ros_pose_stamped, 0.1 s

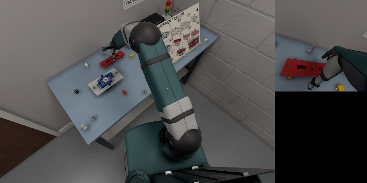R 719 232 65, -1 17 -98, 100 8 1, 63, tips 15 -7 125, 15 100 125, 7 43 74. Base. Camera 5 163 751, 48 -8 -87, -15 -99 0
pose: {position: {x: 0.7187, y: 0.2322, z: 0.0652}, orientation: {x: -0.676, y: -0.732, z: -0.061, w: 0.062}}
gripper: {position: 0.0633}
thumb: {thumb_x: 0.0148, thumb_y: -0.0065, thumb_z: 0.1247}
index: {index_x: 0.0153, index_y: 0.1002, index_z: 0.1255}
middle: {middle_x: 0.0066, middle_y: 0.0434, middle_z: 0.0739}
base: {forward: 0.0000, left: 0.0000, turn_left: 0.000}

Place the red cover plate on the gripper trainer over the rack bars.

pose: {position: {x: 0.7236, y: 0.2376, z: 0.0501}, orientation: {x: -0.674, y: -0.734, z: -0.061, w: 0.062}}
gripper: {position: 0.0588}
thumb: {thumb_x: 0.0148, thumb_y: -0.0035, thumb_z: 0.1247}
index: {index_x: 0.0153, index_y: 0.0962, index_z: 0.1255}
middle: {middle_x: 0.0066, middle_y: 0.0434, middle_z: 0.0740}
